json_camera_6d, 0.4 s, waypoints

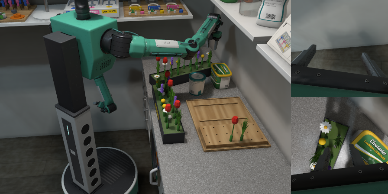R 461 -348 1934, 9 76 64, 81 32 -49, 46. L -376 76 2306, -53 -3 85, 76 43 49, 110. Base. Camera 1939, -2 -83 -56
{"right": {"position": [0.461, -0.348, 1.934], "rotation": [0.574, -0.568, 0.590, 0.814, 0.317, -0.487], "gripper": 0.046}, "left": {"position": [-0.376, 0.076, 2.306], "rotation": [0.380, -0.902, 0.205, 0.759, 0.431, 0.488], "gripper": 0.110}, "base": [0.000, 0.000, 0.000]}

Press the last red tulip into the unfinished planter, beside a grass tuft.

{"right": {"position": [0.456, -0.278, 1.794], "rotation": [0.676, -0.501, 0.541, 0.733, 0.376, -0.567], "gripper": 0.046}, "left": {"position": [-0.375, 0.076, 2.306], "rotation": [0.380, -0.902, 0.205, 0.759, 0.430, 0.488], "gripper": 0.110}, "base": [0.000, 0.000, 0.000]}
